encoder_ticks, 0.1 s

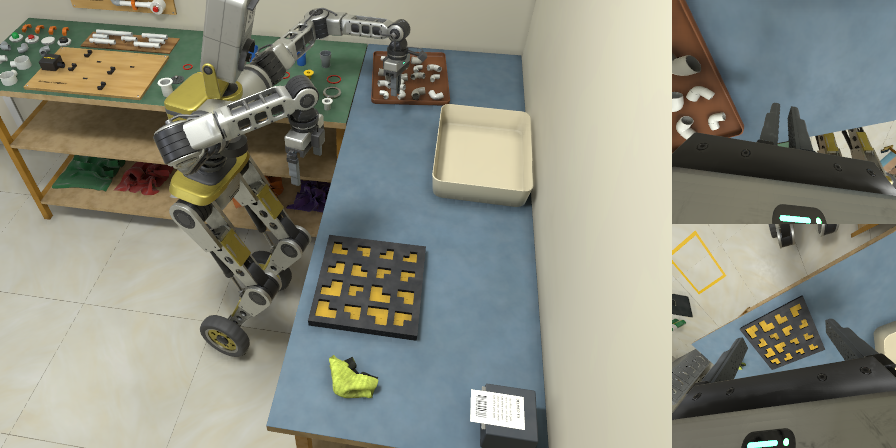R joints 147 37 -119 93 -46 98 -132, 392 -186 341, 0 0 -100, 0 100 0, 110. L joints 126 87 -120 90 -80 92 -1, 381 494 126, 6 -16 -99, -8 -99 15, 13. Torso joints 356. Base. Camera 924 -1141 1292, -29 62 -73, 91 41 -2
3725,2467,696,3109,1522,3166,545,110,3481,3042,686,3074,1142,3097,2037,13,356,0,0,2048

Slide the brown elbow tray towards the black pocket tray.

3726,2467,696,3110,1521,3166,545,110,3492,3134,734,3110,1062,3177,1737,13,356,0,0,2048
